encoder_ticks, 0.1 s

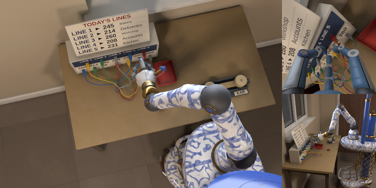R joints -27 34 23 120 63 -53 144, 554 284 151, 87 1 -50, -50 0 -87, 24, tips 0 -20 147, 18 10 146, -17 10 147. Torso joints 515. Base. Camera 76 387 1510, 24 -5 -97, -23 -97 -1
1746,2434,2307,3409,2760,1444,3686,24,0,-20,147,18,10,146,-17,10,147,515,0,0,2048

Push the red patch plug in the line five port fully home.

1774,2452,2291,3416,2706,1454,3716,24,0,-20,147,18,10,147,-17,10,147,515,0,0,2048
